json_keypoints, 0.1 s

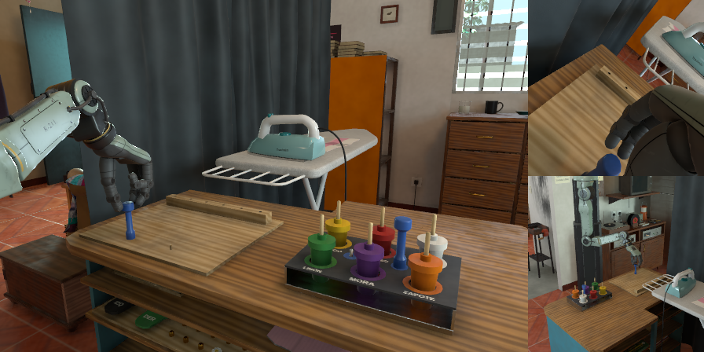R 318 381 101, 0 -1 -100, 79 61 -1, 34, tips 19 30 149, 31 83 150, 8 82 150, -14 49 79. Base. Camera 251 -484 349, 42 87 -23, 90 -44 -1
{"arm": {"points": [318.4, 381.4, 220.8, 296.8, 364.2, 101.0, 339.4, 397.0, 100.6], "thumb": [19.3, 29.6, 148.7], "index": [31.0, 83.1, 149.7], "middle": [8.1, 81.9, 149.9], "ring": [-13.7, 48.6, 79.4]}, "base": [0.0, 0.0, 0.000]}

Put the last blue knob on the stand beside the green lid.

{"arm": {"points": [318.3, 381.4, 213.7, 299.9, 366.7, 93.8, 336.5, 395.0, 93.6], "thumb": [19.3, 33.6, 148.7], "index": [31.0, 79.1, 149.7], "middle": [8.1, 76.9, 149.9], "ring": [-13.7, 48.7, 78.7]}}
